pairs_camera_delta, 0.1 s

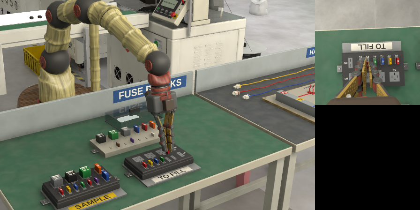R 30 135 1616, 11 97 22, -83 21 -53, 4. Base. Camera 848, 2 -92 -40

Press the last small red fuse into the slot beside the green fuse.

position x=+1 y=+10 z=+0 rotation rx=-0.5 ry=+0.1 rz=-0.3 grip=-4
